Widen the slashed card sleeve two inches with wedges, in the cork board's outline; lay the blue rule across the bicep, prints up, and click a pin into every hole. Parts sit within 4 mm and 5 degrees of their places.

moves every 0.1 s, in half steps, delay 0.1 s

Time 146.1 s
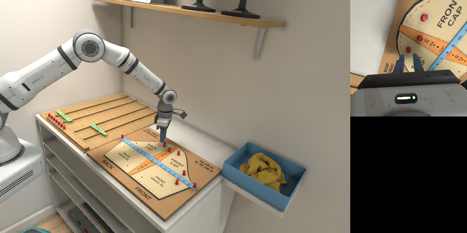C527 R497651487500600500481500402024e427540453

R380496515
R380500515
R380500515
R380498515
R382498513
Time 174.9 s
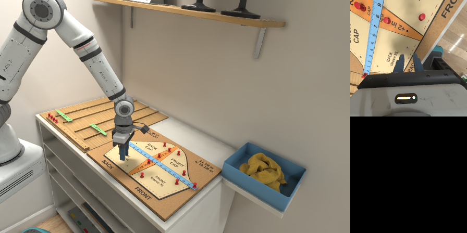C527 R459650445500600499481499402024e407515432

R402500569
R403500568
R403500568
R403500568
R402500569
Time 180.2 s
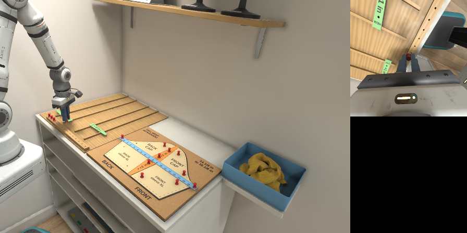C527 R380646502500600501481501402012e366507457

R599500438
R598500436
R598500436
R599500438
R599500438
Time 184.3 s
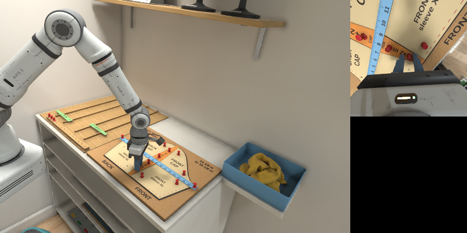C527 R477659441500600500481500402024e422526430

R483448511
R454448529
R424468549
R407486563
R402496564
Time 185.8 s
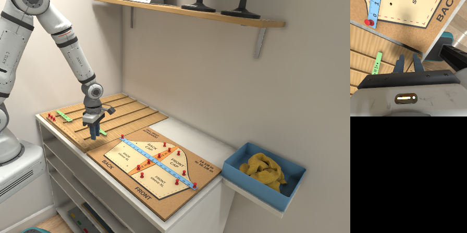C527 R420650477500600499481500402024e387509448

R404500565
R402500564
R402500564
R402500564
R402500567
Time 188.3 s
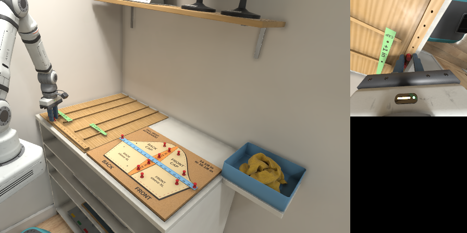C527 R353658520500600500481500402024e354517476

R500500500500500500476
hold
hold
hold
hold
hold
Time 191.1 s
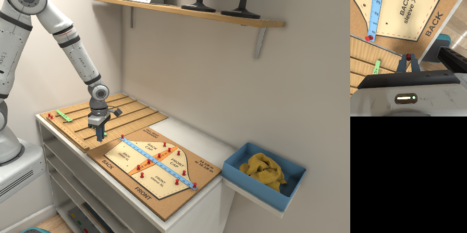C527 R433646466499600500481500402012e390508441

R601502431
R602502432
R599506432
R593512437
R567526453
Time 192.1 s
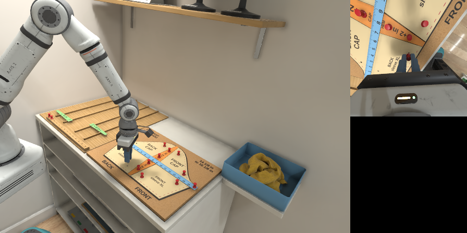C527 R465653444500600500481500402012e413519432

hold
R497510500
R497520500
R497528500
R500528500
R500528500
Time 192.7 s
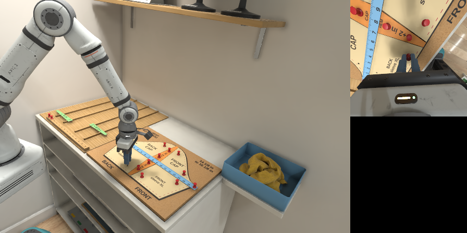C527 R465656444500600500481500402012e415520432

R500528500
R500522500
R498518501
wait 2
R498508501
R500500503500500500512
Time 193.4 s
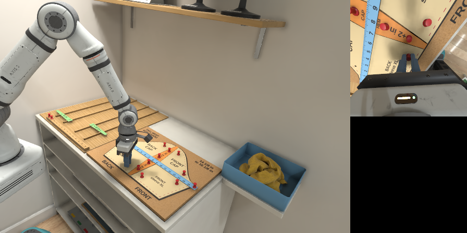C527 R465659444500600500481500402012e417522433

R500498503
hold
R500498500
R500494500
R493470503
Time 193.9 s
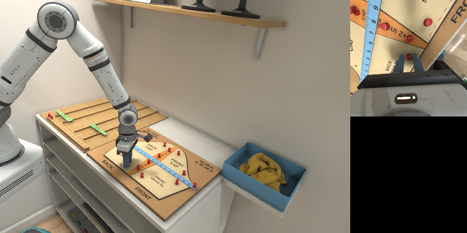C527 R465659444500600500481500402024e416522433

R480446514
R451448535
R422470556
R403490568
R399496569
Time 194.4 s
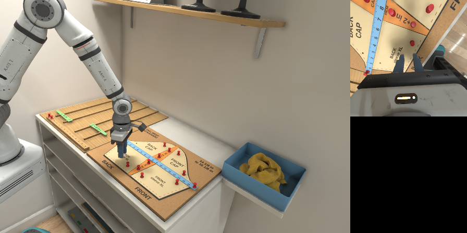C527 R456650450501600500481500402024e406515434

R401500568
R401500568
R399500569
R399500569
R400500571
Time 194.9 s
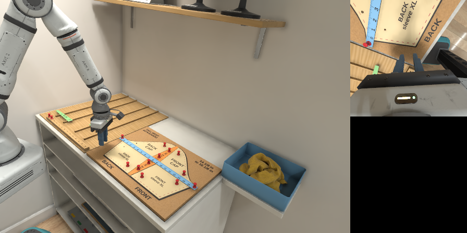C527 R431650467501600500481500402024e392510443

R400500571
R400500571
R400500571
R400500571
R400500571
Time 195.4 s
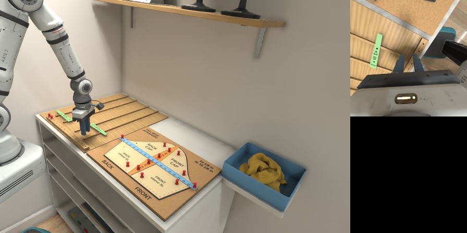C527 R406650485501600499481500402024e380508452

R400500571
R400500571
R400500571
R399500572
R400500574
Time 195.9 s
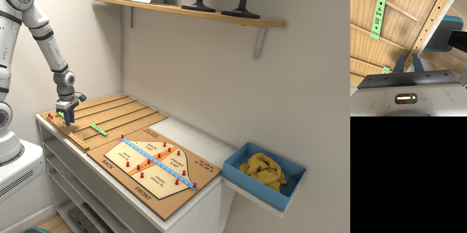C527 R381650501501600499481500402024e367508460

R400502574
R400502571
R402504569
R419510558
R440516544
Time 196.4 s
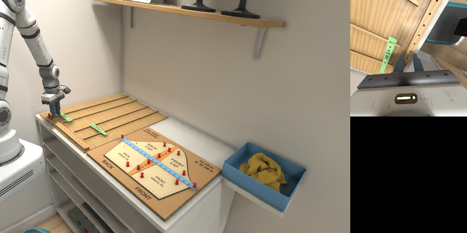C527 R356650519501600500481500402024e355512470

R469512525
R488504510
hold
R502500499501500502500
hold
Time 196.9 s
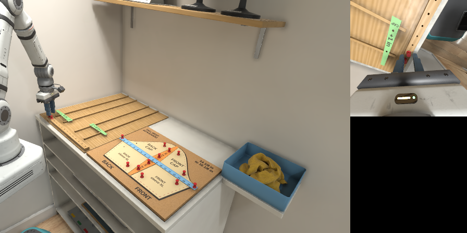C527 R348652524501600500481500402024e351515474

hold
R500500500
R500506500
R500516500
R500524500
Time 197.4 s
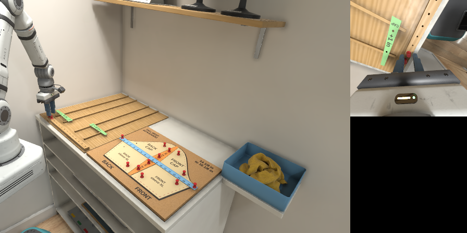C527 R348653524500600500481500402024e351515474

R498526501
R498522501
hold
R500502500
hold
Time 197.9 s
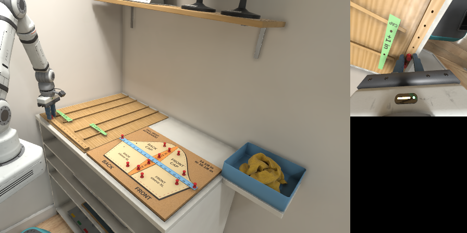C527 R348658525500600500481500402024e351518478

R502500499500500500476
R500500500
hold
hold
hold
hold
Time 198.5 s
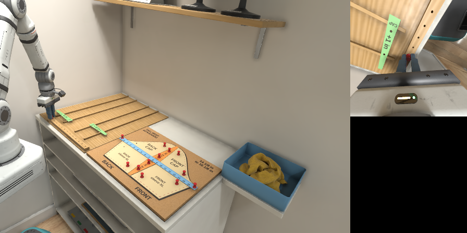C527 R348658525500600500481500402012e351518478

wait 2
R506468498
R518440493
R553436483
R587460471
R612482466
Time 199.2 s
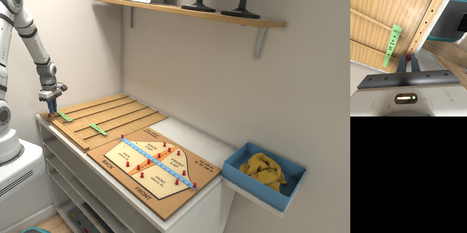C527 R355648522500600501481500402012e353513471

R616494462
R616500462
R616500462
R617500464
R618500461
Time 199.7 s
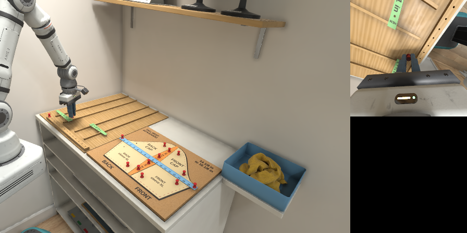C527 R383646514499600500481500402012e367510464

R619500463
R619500463
R617500464
R616502462
R619502463
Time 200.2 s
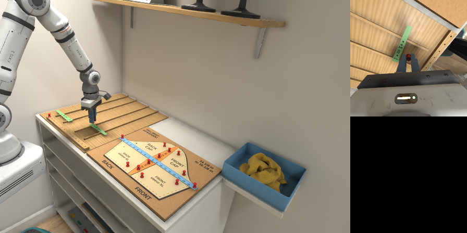C527 R413646504499600501481500402012e381511460

R619502463
R619500463
R617500464
R617500464
R617502464
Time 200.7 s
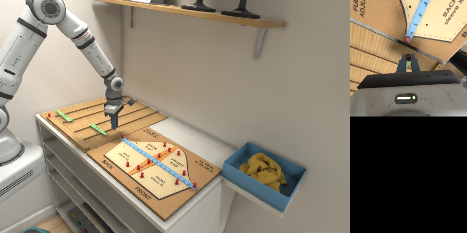C527 R442647495499600501481500402012e396516456

R615504464
R607510464
R579526474
R546540486
R517532496
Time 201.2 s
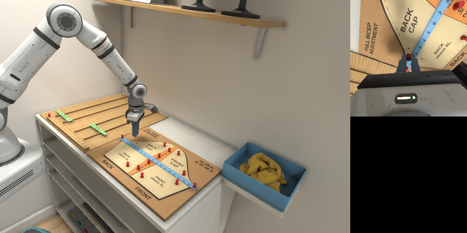C527 R467650487499600500481500402012e411524453

hold
hold
hold
hold
R497510500
R497522500
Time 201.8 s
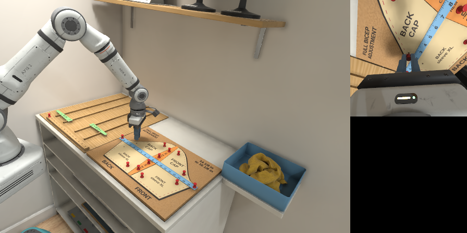C527 R468653487500600500481500402012e414526454

R497530500
R498528501
R500528500
R500530500
R500528500
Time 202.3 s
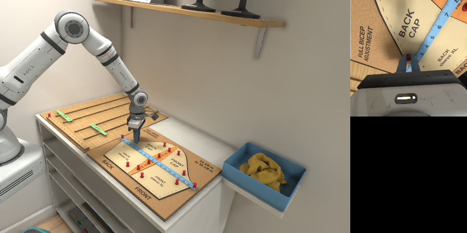C527 R468658487500600500481500402012e416529455

hold
hold
R498508501
R500500500498502501512
R500498500
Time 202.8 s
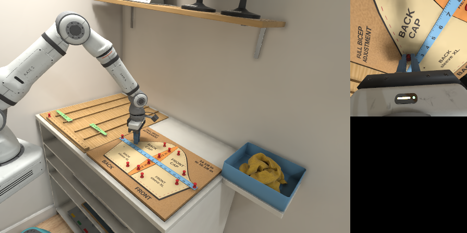C527 R468659487500600500481501402012e416530456

hold
hold
hold
hold
R498494501
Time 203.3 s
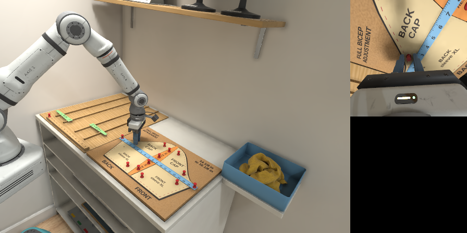C527 R468659487500600500480500402024e416530456

R494472502
R484448505
R451448516
R417466528
R398486536
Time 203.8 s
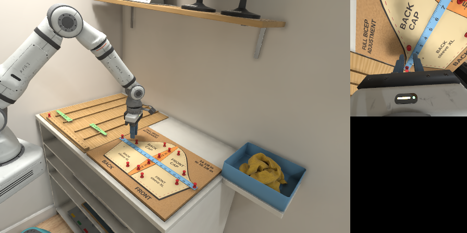C527 R461651489500600500480500402024e411524454

R393496536
R393500536
R391500537
R391500537
R393498536
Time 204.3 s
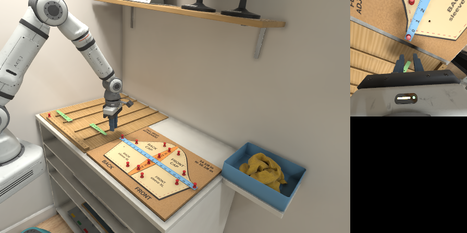C527 R435650498500600500480500402024e396517459

R393500536
R394500537
R393500536
R393498536
R393498536
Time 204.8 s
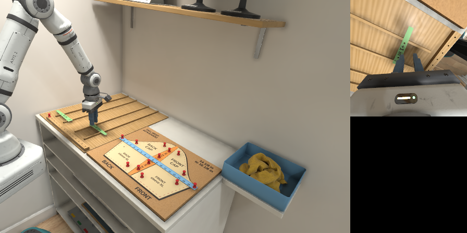C527 R408650507500600499480500402024e382514463

R394500537
R394500537
R392500539
R391500537
R393500536
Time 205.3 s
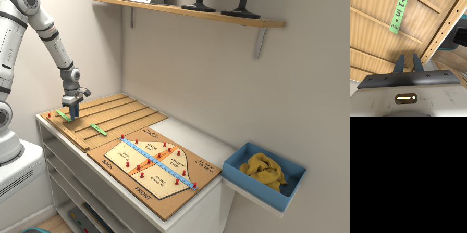C527 R381650516501600500480500402024e369512468

R394500537
R394500537
R392502539
R397504535
R416508530
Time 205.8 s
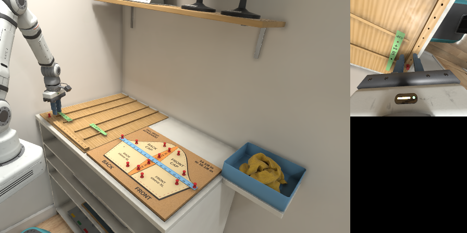C527 R354650525501600500480500402024e355514473

R438514522
R468512511
R488506504
R500500500
hold
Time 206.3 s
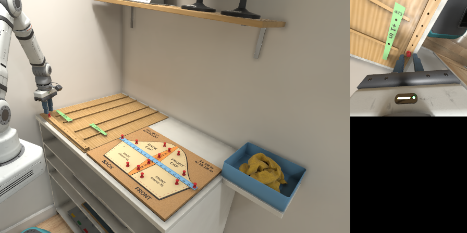C527 R343652529500600500480500402024e348517476

hold
R500510500
R500522500
R500528500
R498526501
R499516498
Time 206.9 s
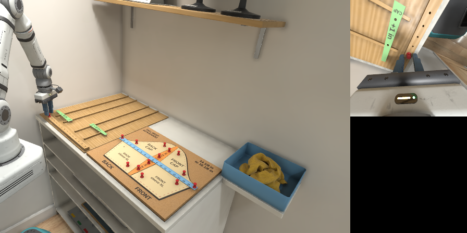C527 R343656529500600500480500402024e348519479

hold
hold
R500498500502498499476
hold
R500500500500500500500
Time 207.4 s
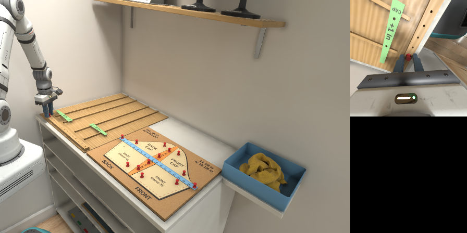C527 R343658529500600500481500402024e348520480

hold
hold
hold
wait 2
R504470499
R515442493
